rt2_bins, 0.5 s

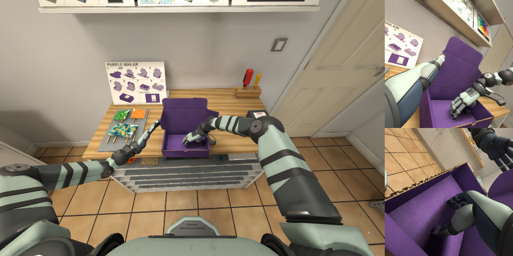R 545 1 864, 1 1 -100, -9 100 1, 65, tips 13 -1 104, 17 76 106, 3 78 105, -10 79 102. L 503 148 1012, 11 -98 -15, -97 -7 -23, 24, tips 47 -87 62, 23 -120 82, 4 -128 86, -15 -122 82. Base. Head 0 50. Camera 126 2 1522, 64 0 -77, 0 -100 0

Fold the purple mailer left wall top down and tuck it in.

0 128 128 128 128 128 128 54 128 128 128 128 128 128 128 128 128 128 128 128 135 157 127 206 83 72 176 128 128 128 128 128 128 128 127 128 128 128 128 128 128 128 128 128
